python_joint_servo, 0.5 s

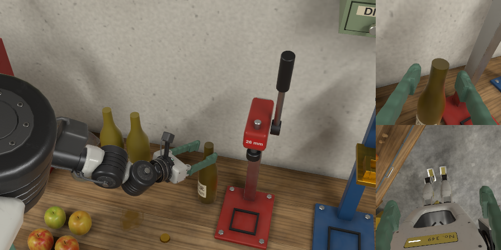R joints 165 8 -128 70 66 115 -67, 348 -75 750, 0 0 -100, 0 -100 0, 124. L joints 91 29 -115 60 -5 -42 -60, 871 373 236, 92 23 -31, 24 -97 0, 55. Torso joints 590. Camera 386 -391 1183, 36 64 -68, 87 -50 -1
right.servo_j([2.884, 0.141, -2.227, 1.229, 1.147, 2.011, -1.178])
right.gripper.move(0.124)
left.servo_j([1.587, 0.498, -2.015, 1.055, -0.085, -0.735, -1.054])
left.gripper.move(0.055)
torso.move(0.590)

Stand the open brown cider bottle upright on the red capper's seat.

right.servo_j([2.884, 0.141, -2.227, 1.230, 1.147, 2.010, -1.178])
left.servo_j([1.553, 0.431, -2.007, 0.884, -0.076, -0.637, -1.059])
